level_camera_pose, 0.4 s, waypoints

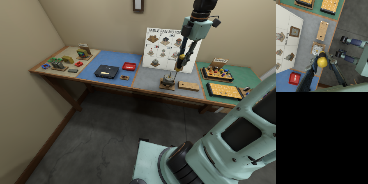R 242 289 460, 2 100 2, 32 1 -95, 31. Base. Camera 522, 0 78 63, 100 0 0
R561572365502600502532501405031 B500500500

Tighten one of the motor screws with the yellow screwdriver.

R561573365503600500446501416000
